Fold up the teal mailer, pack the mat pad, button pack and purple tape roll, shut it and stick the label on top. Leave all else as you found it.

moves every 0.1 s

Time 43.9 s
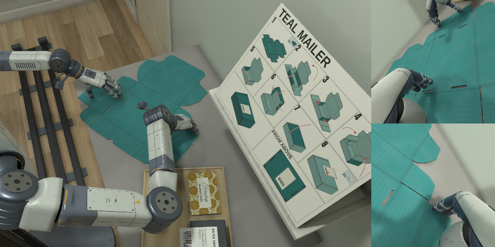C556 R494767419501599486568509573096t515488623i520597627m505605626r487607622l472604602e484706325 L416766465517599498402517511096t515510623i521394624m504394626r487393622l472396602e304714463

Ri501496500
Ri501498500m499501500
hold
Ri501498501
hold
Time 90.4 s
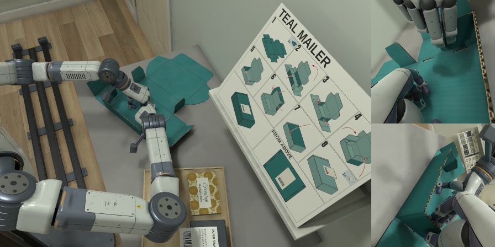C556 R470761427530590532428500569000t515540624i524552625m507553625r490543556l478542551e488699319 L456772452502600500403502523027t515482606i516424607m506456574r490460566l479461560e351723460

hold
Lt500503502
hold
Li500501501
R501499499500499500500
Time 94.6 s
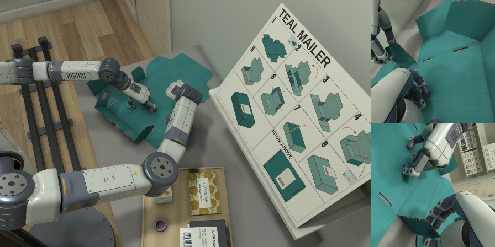C556 R496757453530590533426500567017t515533624i524566625m506564625r490541565l479539559e482698346 L456772453501600500403501523027t515482607i516423607m506456574r490460566l479461560e351722460

Rt500503500i500497500m500496500
Rt500503500i500495500m500495500 Lt504506501
Rt500504500i500494500m500495500
Ri500495500m500495500 Li500499501
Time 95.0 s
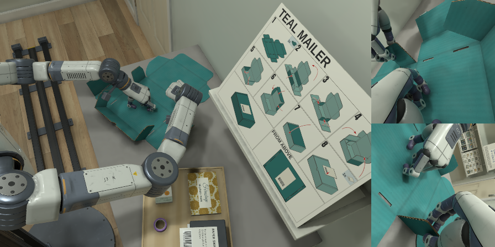C556 R496757453530590533426500567007t515537624i524559626m506558626r490540566l479539559e482698346 L456772453501600501403501523028t516482607i516423607m506456574r490460566l479461560e351722460

Rt500503500i500494500m500495500
Rt499504500i500494500m500495500 Li500500501
Ri500494500m500495500
Rt500503499i499498499m500498499 Lt504506501i499500501
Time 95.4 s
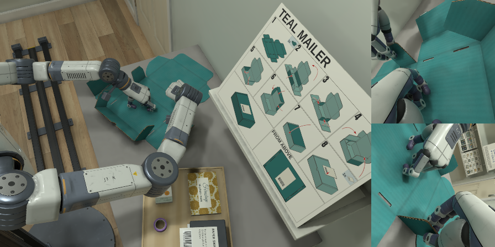C556 R496756453530590533426500567001t515538625i524554626m506553626r490540566l479539559e482698346 L456772453501600501403501523028t516482607i516423607m506456574r490460566l479461560e351722460

Rt501511496i499496498m500496497r500500498l500501498
Rt502519492i498493496m499493495r500500497l500500497
Rt502519492i498491496m499492495r500500497 Lt504506501
Rt502519492i498490496m499491495r500500497l501500498
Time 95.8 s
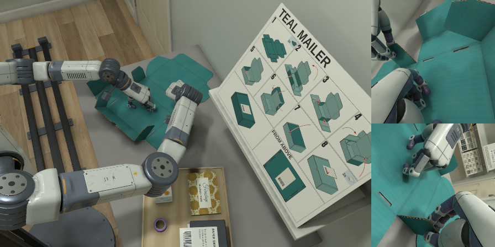C556 R496757453530590533426500567000t515540624i524554625m506553625r490540563l479539557e482698346 L456772453501600500403501524028t516482607i516424607m506456574r490460566l479461560e351722460

R501501501r500500497l501501498
Rr500500497l501501498
Rr500500497l500500498
hold
Rr500501497l500500498
R500501501
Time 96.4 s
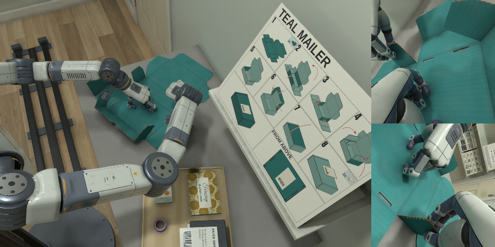C556 R496757453530590533426500567000t515540624i524554625m506553625r491540559l479540553e482698346 L456772453501600500403501524028t516483607i516424608m506456574r490460566l479461560e351722460

R500500501
Rr499501499l500501499 Li500500501
Lt505506500
R501501501
Ri497490496m499491496r500501499l500501499
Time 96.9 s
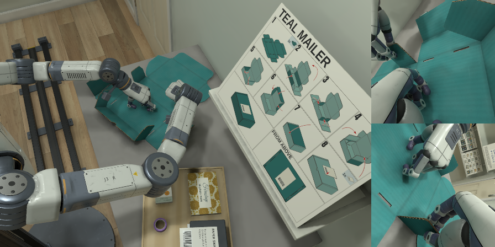C556 R496756453530590533426500567000t515540624i524554625m506553625r490541557l479541552e482698346 L456772453501600500403501524028t516483607i516424608m506456574r490460566l479461560e351722460

R500500500 Li499500501
R497498497
R493495494
R489494490
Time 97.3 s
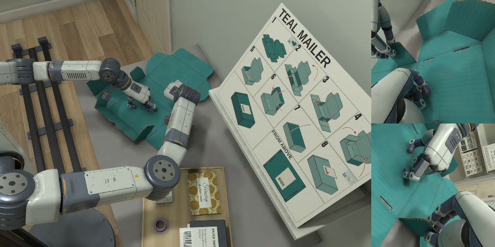C556 R494755451530590533426500567000t515540624i523554625m505553625r490542556l478542551e483698344 L456772453501600500403501524028t517483607i516424608m506456574r490460566l479461560e351722460

R486494488 Lt504505500
R485495486 Li499499501
R483497486 Lt501504500
R483499486e506497483 Li499498501
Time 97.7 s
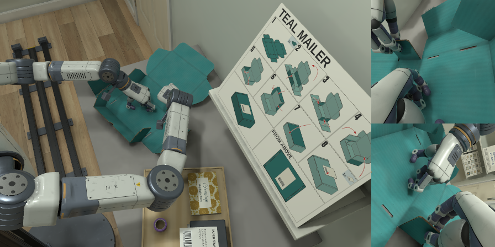C556 R489753445531589533426500567000t514540624i523553625m505552625r490542556l478542551e486697337 L456772452501600500403501523029t520484607i516425608m506456574r490460566l479461560e351722460

R482503486e505497484 Lt498503500
R483508485e504499484 Lt497503500
R483513485
R485518485 Lt496502500i499498501
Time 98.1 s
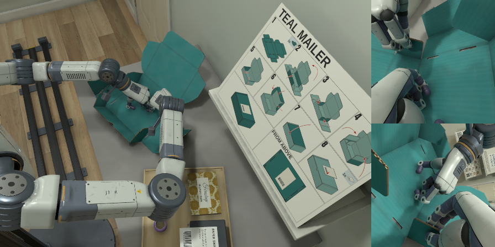C556 R482754439531589534426500567000t512540624i523553625m505552625r490542556l478542551e488697330 L455772452501600500403501523029t519484607i516424608m506456574r490460566l479461560e351723460

R487522486t506519492r500501500 Lt496502500
R489526487 Lt496502500
R492527490 Lt495502500
R497522495 Li499498500
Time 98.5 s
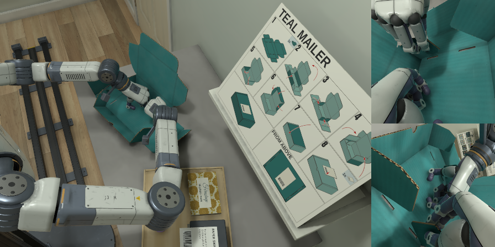C556 R477760434530589534426500567000t514541623i523554625m505552624r490543556l478542551e487699326 L455772452501600500403501523028t517483607i516423608m506456574r490460566l479461560e351723459

R501515499
hold
Li499499501
Lt496502500i499500501
L496506503
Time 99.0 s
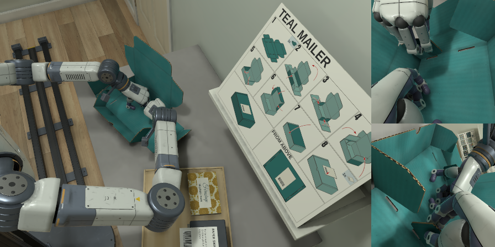C556 R477760434530589534426500567000t515541623i523554625m505552624r490543556l478542551e487700325 L455772451501600500403501523028t516483606i516423607m506456574r490460566l479461560e351723459

L493491502500502501500t496503500
L491476500499503501500
Rt504518493i498489495 L491464499499504500500t502501501i499498501
L485462500500506500500t502504505i499496505
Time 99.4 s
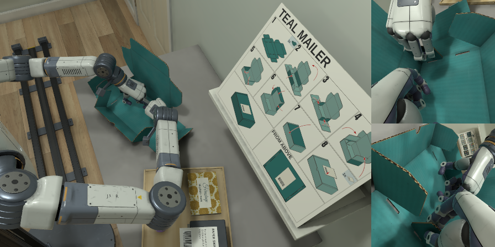C556 R478761435530589533426500567000t515541623i524554625m505552625r490543556l478542551e487700325 L452764452500600500403500526031t513485607i516422609m506456574r490460566l479461560e347720463

L478463505500507500500t502502503i499497503
L472464510500509500500t501505509i500495511
L470464512499510500500t500506510i500494509
L468468513498511501500t500507510i500491510
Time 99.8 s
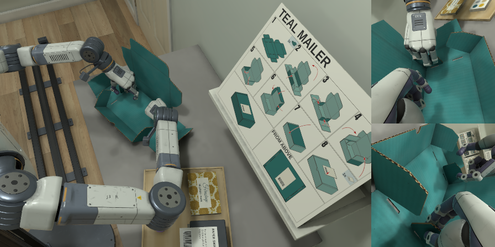C556 R478761435530589533426500567000t515540624i524554625m505552624r490543556l478542551e487700325 L441749454501600500407501537041t515491617i515414620m506456574r490460566l479461560e339714469

L465474514497512502500t499510507
L462483516496513503500t501510504i500490503
L459490519494515504500t500515501i501486500
L468496515494512503500t502511500
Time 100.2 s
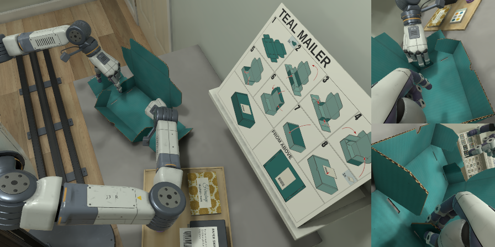C556 R478761435530589533426500567000t515540624i524554625m505552625r490543556l478542551e487700325 L425740460497600496416500554061t515504624i515400625m506456574r490460566l479461560e328707473

L484499508496506502500t500508499
Rt503518493m500493497
L501501501500501501500
hold
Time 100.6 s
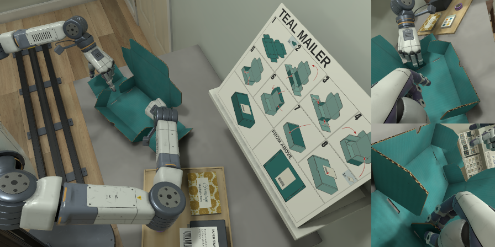C556 R478761435530589533426500567000t515540624i524554625m505552625r490543556l478542551e487700325 L421740462496600493419501558072t515512623i516395624m506456574r490460566l479461560e326706473

hold
hold
hold
L501502501
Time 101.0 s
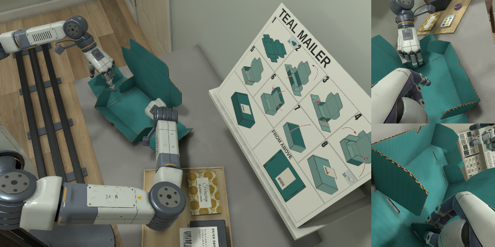C556 R478761435530589533426500567000t515540624i524554625m505552625r490543556l478542551e487700325 L421740462495600493419500559072t515512623i516395624m506456574r490460566l479461560e326706474

hold
L501502501
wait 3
Lm500500501
Li503500500m499499513
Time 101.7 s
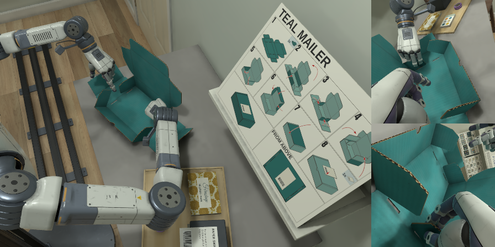C556 R478761435530589533426500567000t515540624i524554625m505552625r490543556l478542551e487700325 L421740462495600493419500559072t515512623i516395624m506456575r490460566l479461560e326706473

Li506500500m499488534
Li507499500m499458546
Li505499500m501445534
Ri497488495 Lm501452515
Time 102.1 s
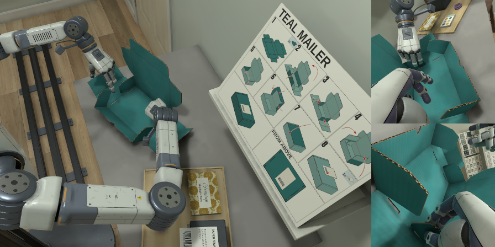C556 R478761435530589533426500567000t515540624i524554625m505552625r490543556l478542551e487700325 L421740462495600493419500559091t515512623i523394624m505420623r490460566l479461560e326706473

Lm501474502
hold
Lt500499500i500502501m500501500
L501502500t500489501i500517501m500512500
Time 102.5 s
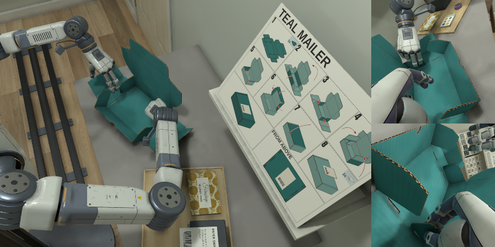C556 R478761435530589533426500567000t515540624i524553625m505552625r490543556l478542551e487700325 L421740462495600493419500559096t515512623i523394624m506395625r490460566l479461560e326706473

L501504500t500485501i500516501
L501506500500499500500t500485501i500511500m500512500
L501507501t500487500i500511500m500512500
L501507501t500487500i500512500m500512500
